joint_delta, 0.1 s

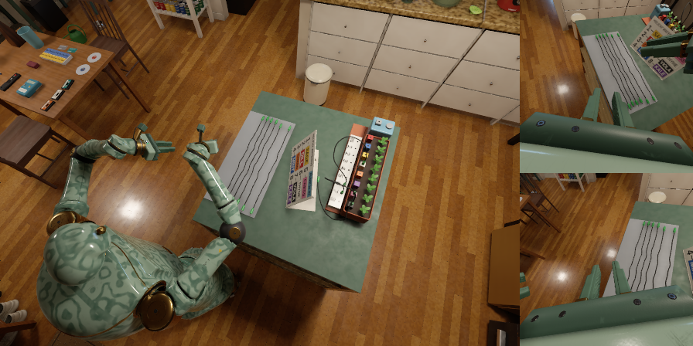R joints 92 13 -63 80 90 -88 50, 610 35 1238, 55 45 -71, 64 -77 0, 22. L joints 88 48 -57 121 100 -104 78, 511 162 1240, 65 -26 -71, -37 -93 0, 22. Torso joints 385. Base. Camera 313 -515 2093, 31 30 -90, 55 -83 -9

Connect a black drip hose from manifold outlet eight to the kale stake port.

R500499500498500500499500 L499500500499499501498500 B499538445
